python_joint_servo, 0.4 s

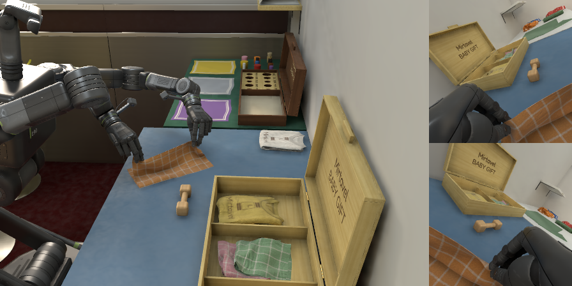R joints 122 -5 -116 113 -103 110 -12, 438 -29 871, 37 -16 -92, 56 -75 36, 0, tips 17 41 125, 24 47 125, 6 43 123, -10 43 56, -22 42 51. L joints 84 41 -73 79 116 -46 -34, 614 94 870, 2 -40 -92, -51 78 -36, 0, tips 17 -42 125, 25 -49 125, 6 -43 123, -10 -43 56, -22 -42 51. Torso joints 183. Base. Camera 796 -1199 1561, -8 88 -47, 100 8 -1
right.servo_j([2.137, -0.086, -2.023, 1.977, -1.793, 1.924, -0.215])
right.gripper.move(0.000)
right.move_thumb(0.017, 0.041, 0.125)
right.move_index(0.024, 0.047, 0.125)
right.move_middle(0.006, 0.043, 0.123)
right.move_ring(-0.010, 0.043, 0.056)
right.move_little(-0.022, 0.042, 0.051)
left.servo_j([1.473, 0.707, -1.281, 1.374, 2.019, -0.810, -0.587])
left.gripper.move(0.000)
left.move_thumb(0.017, -0.042, 0.125)
left.move_index(0.025, -0.049, 0.125)
left.move_middle(0.006, -0.043, 0.123)
left.move_ring(-0.010, -0.043, 0.056)
left.move_little(-0.022, -0.042, 0.051)
torso.move(0.183)
base.move(0.000, 0.000, 0.000)

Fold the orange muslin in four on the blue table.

right.servo_j([2.042, -0.201, -2.052, 1.914, -1.824, 2.017, -0.155])
right.move_thumb(0.020, 0.074, 0.107)
right.move_index(0.018, 0.032, 0.117)
right.move_middle(0.004, 0.031, 0.115)
right.move_little(-0.021, 0.041, 0.052)
left.servo_j([1.337, 0.778, -1.205, 1.426, 2.098, -0.744, -0.744])
left.move_thumb(0.019, -0.075, 0.107)
left.move_index(0.018, -0.033, 0.117)
left.move_middle(0.004, -0.031, 0.115)
left.move_little(-0.021, -0.041, 0.052)
torso.move(0.184)
